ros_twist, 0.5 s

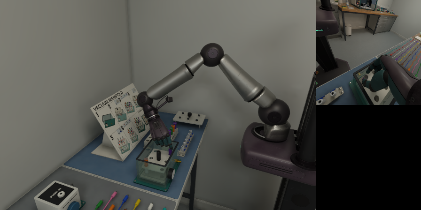R 444 197 112, -27 -26 -93, -65 76 -2, 12, tips 15 27 124, 15 63 126, 7 45 63, -10 43 56, -22 42 51. Base. Camera 112 912 643, 44 -81 -39, -88 -48 -1

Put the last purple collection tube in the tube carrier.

twist: {linear: {x: 0.066, y: -0.037, z: 0.122}, angular: {x: -0.03, y: -0.38, z: -0.57}}
gripper: {position: 0.012}
thumb: {thumb_x: 0.000, thumb_y: 0.000, thumb_z: 0.000}
index: {index_x: 0.000, index_y: 0.002, index_z: 0.000}
middle: {middle_x: -0.001, middle_y: -0.001, middle_z: 0.021}
ring: {ring_x: 0.000, ring_y: -0.005, ring_z: 0.016}
little: {little_x: 0.001, little_y: -0.005, little_z: 0.011}
cmd_vel: {linear: {x: 0.000, y: 0.000}, angular: {z: 0.000}}
